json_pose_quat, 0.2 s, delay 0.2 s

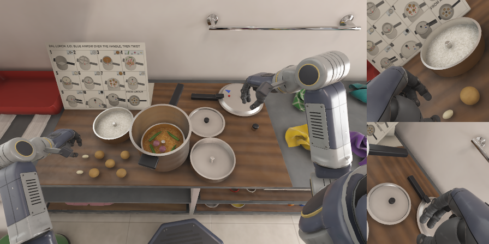R 458 -284 254, 0 0 -100, 97 26 0, 15, tips 15 31 125, 24 62 125, 6 62 126, -10 41 66, -21 39 60. L 468 340 85, 3 -1 -100, -98 18 -3, 15, tips 15 -26 125, 15 -68 126, 6 -44 74, -10 -40 66, -21 -39 59. Base. Head -9 54. Camera 105 -11 693, 57 -9 -82, -15 -99 0
{"right": {"position": [0.458, -0.284, 0.254], "rotation": [0.000, -0.610, -0.793, 0.001], "gripper": 0.015, "thumb": [0.015, 0.031, 0.125], "index": [0.024, 0.062, 0.125], "middle": [0.006, 0.062, 0.126], "ring": [-0.010, 0.041, 0.066], "little": [-0.021, 0.039, 0.060]}, "left": {"position": [0.468, 0.340, 0.085], "rotation": [0.008, -0.642, 0.767, -0.010], "gripper": 0.015, "thumb": [0.015, -0.026, 0.125], "index": [0.015, -0.068, 0.126], "middle": [0.006, -0.044, 0.074], "ring": [-0.010, -0.040, 0.066], "little": [-0.021, -0.039, 0.059]}, "base": [0.000, 0.000, 0.000], "head": [-0.148, 0.951]}

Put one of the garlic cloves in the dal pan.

{"right": {"position": [0.457, -0.284, 0.254], "middle": [0.006, 0.061, 0.126], "ring": [-0.010, 0.041, 0.065], "little": [-0.022, 0.039, 0.059]}, "left": {"position": [0.468, 0.340, 0.045], "rotation": [0.007, -0.641, 0.767, -0.010], "thumb": [0.015, -0.025, 0.125], "index": [0.015, -0.069, 0.126], "little": [-0.021, -0.040, 0.059]}, "head": [-0.146, 0.951]}
